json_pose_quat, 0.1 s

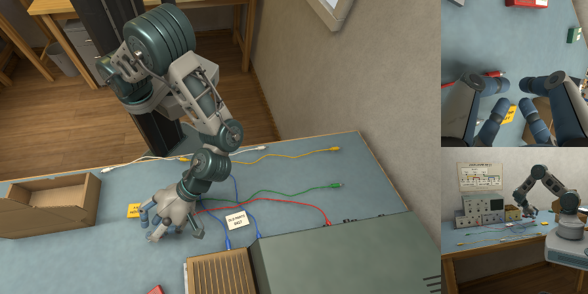R 391 -411 71, -26 -68 -68, -83 -20 52, 25, tips 0 -22 158, 22 0 157, 0 22 157, -22 0 157. Base. Camera 606 -381 664, -33 41 -85, 79 61 -1
{"arm": {"position": [0.391, -0.411, 0.071], "rotation": [0.390, 0.770, -0.498, 0.082], "gripper": 0.025, "thumb": [0.000, -0.022, 0.158], "index": [0.022, 0.000, 0.157], "middle": [0.000, 0.022, 0.157], "ring": [-0.022, 0.000, 0.157]}, "base": [0.000, 0.000, 0.000]}

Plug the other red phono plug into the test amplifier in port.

{"arm": {"position": [0.396, -0.421, 0.060], "rotation": [0.389, 0.771, -0.498, 0.083], "gripper": 0.026, "thumb": [0.000, -0.022, 0.157], "index": [0.023, 0.000, 0.157], "middle": [0.000, 0.023, 0.158], "ring": [-0.023, 0.000, 0.157]}}
